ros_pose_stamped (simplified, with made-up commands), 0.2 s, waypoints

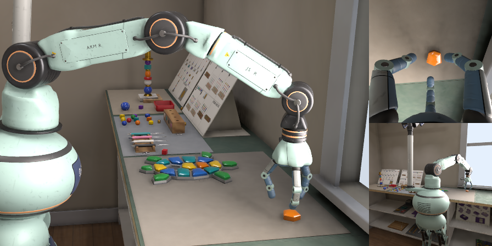R 604 -280 858, -1 1 -100, 79 -61 -2, 65, tips 0 -41 146, 35 20 147, -35 20 146. Base. Camera 101 -1374 1362, 20 94 -26, 98 -20 2
pose: {position: {x: 0.6037, y: -0.2801, z: 0.8582}, orientation: {x: -0.898, y: -0.439, z: 0.004, w: 0.007}}
gripper: {position: 0.0653}
thumb: {thumb_x: 0.0000, thumb_y: -0.0409, thumb_z: 0.1461}
index: {index_x: 0.0350, index_y: 0.0200, index_z: 0.1468}
middle: {middle_x: -0.0352, middle_y: 0.0203, middle_z: 0.1463}
base: {forward: 0.0000, left: 0.0000, turn_left: 0.000}

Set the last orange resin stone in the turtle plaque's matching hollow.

pose: {position: {x: 0.6134, y: -0.2927, z: 0.8492}, orientation: {x: -0.898, y: -0.439, z: 0.002, w: 0.002}}
index: {index_x: 0.0353, index_y: 0.0203, index_z: 0.1469}
middle: {middle_x: -0.0354, middle_y: 0.0203, middle_z: 0.1462}
base: {forward: 0.0000, left: 0.0004, turn_left: 0.000}
